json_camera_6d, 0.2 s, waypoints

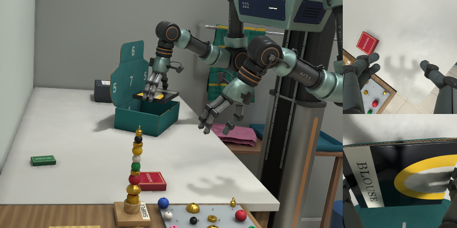R -55 -66 1559, -18 95 27, -31 20 -93, 126, tips 0 -93 133, 12 91 135, -12 90 135. L 120 37 1138, -48 82 31, 68 12 72, 76, tips 0 48 146, 12 -46 146, -12 -46 146. Base. Camera 1270, 11 -96 -27
{"right": {"position": [-0.055, -0.066, 1.559], "rotation": [0.934, 0.251, -0.255, -0.308, 0.203, -0.929], "gripper": 0.126, "thumb": [0.000, -0.093, 0.133], "index": [0.012, 0.091, 0.135], "middle": [-0.012, 0.090, 0.135]}, "left": {"position": [0.120, 0.037, 1.138], "rotation": [-0.556, -0.556, 0.618, 0.679, 0.124, 0.723], "gripper": 0.076, "thumb": [0.000, 0.048, 0.146], "index": [0.012, -0.046, 0.146], "middle": [-0.012, -0.046, 0.146]}, "base": [0.000, 0.000, 0.000]}

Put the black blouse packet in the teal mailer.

{"right": {"position": [-0.076, -0.045, 1.570], "rotation": [0.934, 0.250, -0.256, -0.309, 0.202, -0.929], "gripper": 0.126, "thumb": [0.000, -0.082, 0.140], "index": [0.012, 0.082, 0.140], "middle": [-0.012, 0.080, 0.140]}, "left": {"position": [0.118, 0.037, 1.139], "rotation": [-0.556, -0.555, 0.618, 0.680, 0.124, 0.723], "gripper": 0.076, "thumb": [0.000, 0.048, 0.146], "index": [0.012, -0.046, 0.146], "middle": [-0.012, -0.045, 0.146]}, "base": [0.000, 0.000, 0.000]}
